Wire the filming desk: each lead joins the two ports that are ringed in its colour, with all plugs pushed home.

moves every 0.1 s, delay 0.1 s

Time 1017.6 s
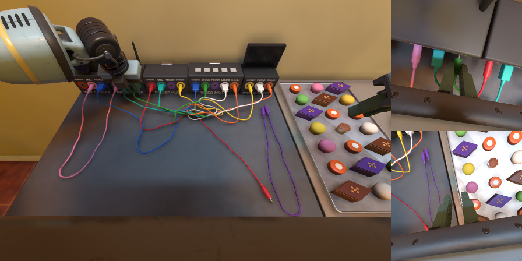C555 R585561306500594535600500501019e642528239 L443594360500594534600500500011e390529287 E500555

L500501516504500500500
L500501515
hold
hold
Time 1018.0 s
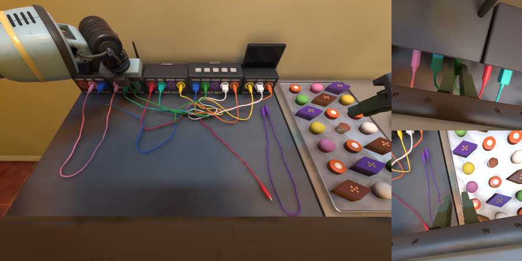C555 R585561306500594535600500501019e642528240 L444594362500594533600500500011e392530289 E500555

hold
L500501508503500500500
L500501502502500500510
L500501501502500499508
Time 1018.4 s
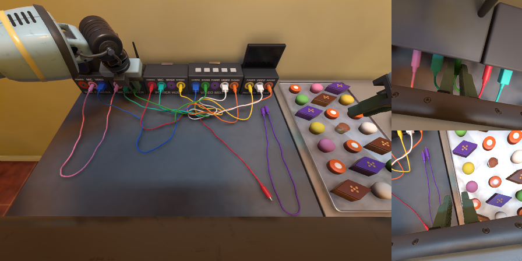C555 R585561306500594534600500501019e642528238 L443594361499594533600501500019e391530288 E500555

L500501499
L499499498501500500500
L500498498
L501493497
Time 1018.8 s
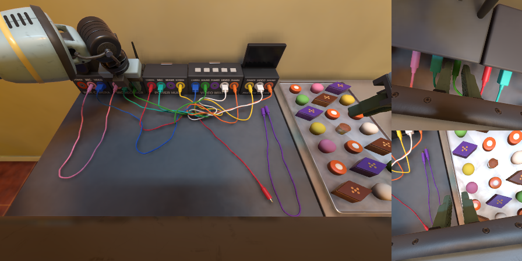C555 R585561306500594534600500501019e642528238 L443594361500594534600500500019e390530287 E500555

L502485494500500500505
L507475486500498500500
L515470478500495500500e500480497
L527475472500486500500e510479502
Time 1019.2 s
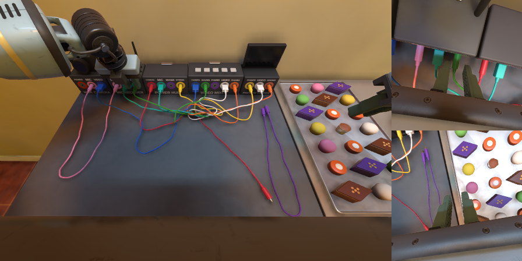C555 R585561306500594534600500501019e642527238 L446587356499594535600500502024e389524285 E500555

L536485469499476500500e524483511
L536494470499469500500e530487514
L531493474500466499500
L528496476500465499500
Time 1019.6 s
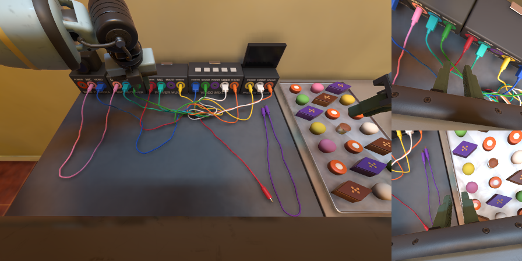C555 R585562306500594534600500501019e642528238 L459580344487594532593500538024e400518291 E500555

L526496477500464499500
L526496477499464499500
L527497476499464500500
L527498476500464500500
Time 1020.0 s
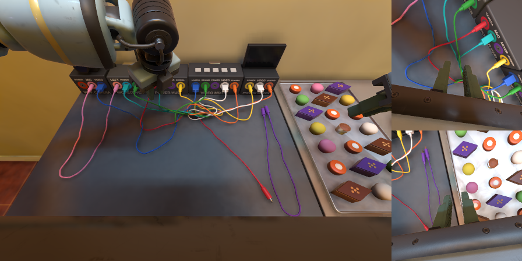C555 R585562306500594534600500501019e642528238 L471579334473594521561500579024e416516296 E500555

L527498476500464499500e533496505
L527498476500465499500
L527498476500465500500
L528498476500464500500e529494500
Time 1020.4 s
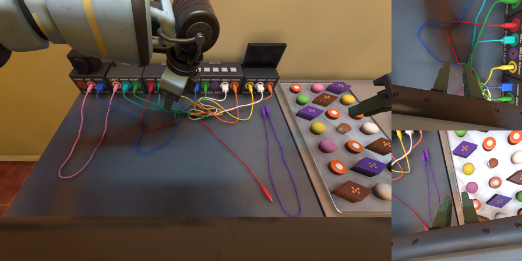C555 R585561306500594534600500501019e642527238 L482577323466594504513500599024e430515298 E500555

L529500476500464499500e528490498
L529500476500464499500e523494498
L529501476499465500500
L529501476499465500500
